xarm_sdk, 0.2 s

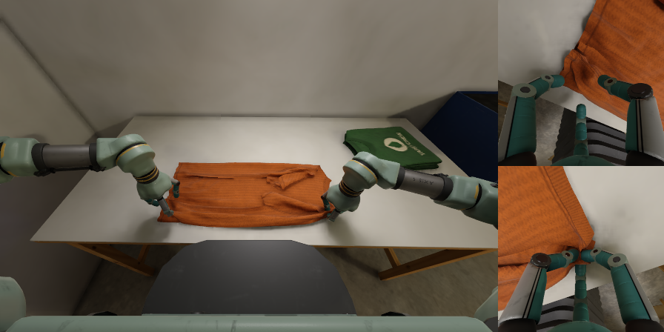R 385 -293 822, 0 0 -100, -86 -50 0, 5, tips 0 -12 144, 8 3 142, -10 5 143. L 399 282 866, 0 0 -100, 87 -49 0, 59, tips 0 38 147, 32 -19 146, -32 -19 147. Base. Head 0 48. Camera 104 0 1387, 67 0 -74, 0 -100 0
right.set_servo_cartesian([385.1, -292.9, 822.3, -179.9, -0.1, -59.8])
right.set_gripper_position(28)
right.move_thumb(0.0, -11.8, 144.5)
right.move_index(7.8, 3.2, 142.4)
right.move_middle(-9.8, 4.9, 143.4)
left.set_servo_cartesian([398.9, 281.8, 865.9, -179.8, 0.1, 60.5])
left.set_gripper_position(352)
left.move_thumb(0.0, 37.7, 147.0)
left.move_index(32.4, -18.5, 146.5)
left.move_middle(-32.5, -18.5, 146.8)
base.move(0.0, 0.0, 0.0)
head.move(0.0, 47.9)

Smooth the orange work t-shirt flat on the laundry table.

right.set_servo_cartesian([385.1, -292.9, 822.1, -179.9, -0.2, -59.8])
right.set_gripper_position(47)
right.move_thumb(0.0, 6.4, 133.5)
right.move_index(-13.1, -7.7, 127.2)
right.move_middle(12.6, -7.0, 127.5)
left.set_servo_cartesian([398.0, 276.7, 848.7, -179.9, 0.1, 60.5])
left.set_gripper_position(355)
left.move_thumb(0.0, 37.8, 146.9)
left.move_index(32.7, -18.5, 146.4)
left.move_middle(-32.7, -18.5, 146.8)
